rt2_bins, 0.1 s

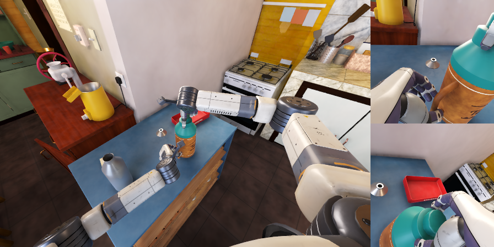R 619 -225 997, 0 0 -100, 89 -46 0, 55, tips 23 12 124, 23 83 125, 6 81 125, -9 40 60, -21 40 54. L 561 -152 864, 33 -63 -70, -89 -47 0, 22, tips 16 -26 125, 21 -63 125, 4 -63 125, -12 -64 122, -28 -66 109. Base. Head -21 43. Camera 126 -29 1471, 69 -26 -68, -36 -93 0

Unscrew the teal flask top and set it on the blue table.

0 128 128 128 128 128 166 148 127 128 128 128 128 128 128 128 128 128 128 128 128 128 127 128 128 128 128 128 128 210 128 128 128 128 128 128 128 128 128 128 128 128 128 128 128 128 128 128 128 128
